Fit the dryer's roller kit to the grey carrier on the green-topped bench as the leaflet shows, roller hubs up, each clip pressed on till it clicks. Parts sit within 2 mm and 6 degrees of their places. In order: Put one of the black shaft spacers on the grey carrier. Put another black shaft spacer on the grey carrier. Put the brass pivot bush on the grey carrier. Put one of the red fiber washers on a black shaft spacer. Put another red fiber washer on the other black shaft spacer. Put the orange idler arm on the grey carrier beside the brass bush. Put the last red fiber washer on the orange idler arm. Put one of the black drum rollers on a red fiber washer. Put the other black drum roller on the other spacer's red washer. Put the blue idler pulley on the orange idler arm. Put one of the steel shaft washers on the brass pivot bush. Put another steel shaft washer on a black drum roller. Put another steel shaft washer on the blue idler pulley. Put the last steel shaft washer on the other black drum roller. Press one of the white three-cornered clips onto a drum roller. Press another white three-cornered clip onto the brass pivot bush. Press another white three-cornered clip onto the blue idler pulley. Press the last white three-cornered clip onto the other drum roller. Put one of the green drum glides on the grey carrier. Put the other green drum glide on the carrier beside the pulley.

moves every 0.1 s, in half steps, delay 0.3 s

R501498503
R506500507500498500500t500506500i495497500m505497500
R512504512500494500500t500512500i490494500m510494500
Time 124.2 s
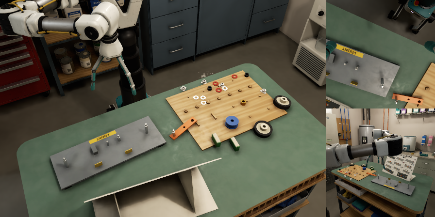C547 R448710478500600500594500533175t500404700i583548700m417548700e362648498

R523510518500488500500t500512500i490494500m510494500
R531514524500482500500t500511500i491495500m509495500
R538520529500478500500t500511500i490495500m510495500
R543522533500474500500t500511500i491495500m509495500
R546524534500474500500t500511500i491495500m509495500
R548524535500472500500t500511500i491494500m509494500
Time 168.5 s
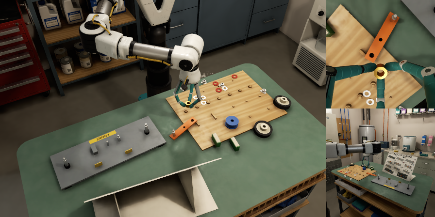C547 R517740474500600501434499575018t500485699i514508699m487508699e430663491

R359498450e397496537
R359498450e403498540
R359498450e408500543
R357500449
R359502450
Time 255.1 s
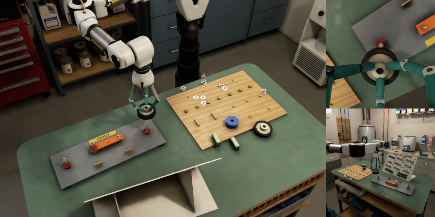C547 R476735466500600500416500554023t500481699i515508699m484509699e416661532

R499522472e511498488
R499520486
R501520494497500501500
R500518500
R501518503
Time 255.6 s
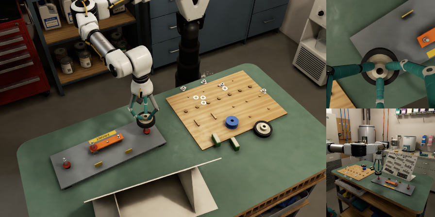C547 R475740458501600500416501554023t500481699i515508699m484508699e419661529

R501516503498500499500
R501518503
R501522503
R501526503
R501532503
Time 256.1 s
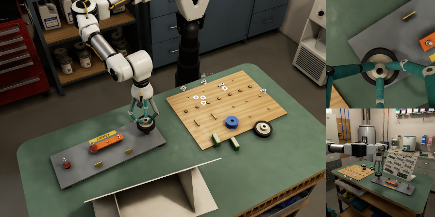C547 R475744458501600499416501554023t500481699i515508699m484508699e419662528

R503534504
R503530504
R503522504
R501512503
hold
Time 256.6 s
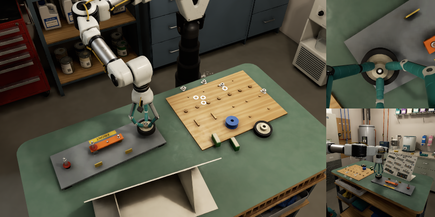C547 R475750457501600499416502554023t500481699i515508699m484508699e420663528

hold
hold
R501500503t500508498i493493497m508493497
Rt500500501i500500501m500500501
Rt500499500i501501500m499500500
Rt500499500i501501500m498501500
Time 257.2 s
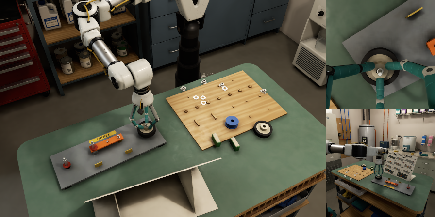C547 R475753457501600499416502554023t500481699i515508699m484508699e420664528

Rt500498499i502501499
Ri502501500m498501500
Rt500494500i506504500m495504500
hold
hold
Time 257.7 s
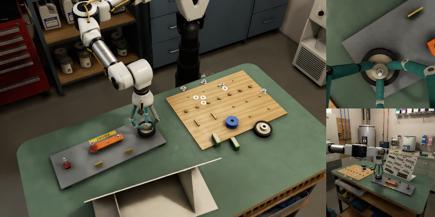C547 R475753457501600499416502554029t500478699i517509699m482509699e420664528

Ri502501500
hold
R501494503
R503482504
R503462504
R520446504
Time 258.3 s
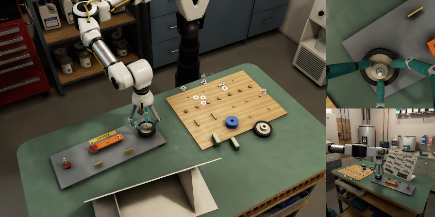C547 R475753457501600499416502554041t500473699i523513699m477513700e420664528

R550438505
R588446505
R619458504502500501500
R639472505e574486436
R647484507e584490434
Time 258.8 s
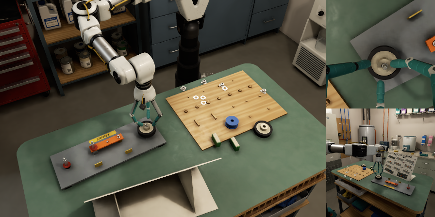C547 R479745458501600498416502554041t500473699i523513699m477513700e420663527

R649490506
R649494506
R649496506
R649496506500500500500
R649496506
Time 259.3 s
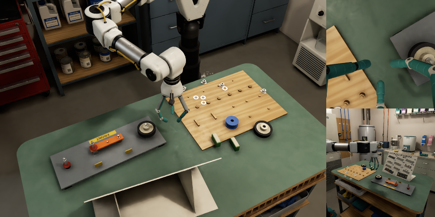C547 R506741458501600500416501554041t500473699i523513699m477513700e434661515

R648498508e614498455
R649498506
R649498506
R651496507
R649496506
